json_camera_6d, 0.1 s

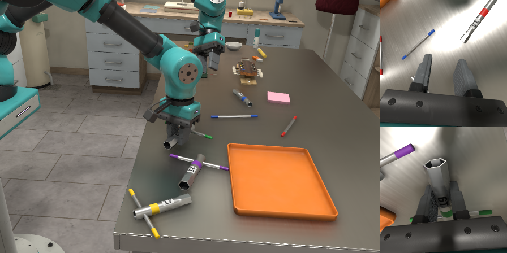R -31 27 949, -5 88 47, -85 -28 44, 23. L 56 -193 1165, -8 98 -20, -76 7 65, 37. Camera 497, 6 -88 -47
{"right": {"position": [-0.031, 0.027, 0.949], "rotation": [-0.521, 0.372, -0.768, -0.852, -0.284, 0.440], "gripper": 0.023}, "left": {"position": [0.056, -0.193, 1.165], "rotation": [-0.648, -0.207, -0.733, -0.757, 0.074, 0.649], "gripper": 0.037}}

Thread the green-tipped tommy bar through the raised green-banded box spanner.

{"right": {"position": [-0.031, 0.036, 0.954], "rotation": [-0.521, 0.372, -0.768, -0.852, -0.284, 0.440], "gripper": 0.000}, "left": {"position": [0.095, -0.182, 1.188], "rotation": [-0.380, -0.154, -0.912, -0.925, 0.073, 0.373], "gripper": 0.040}}
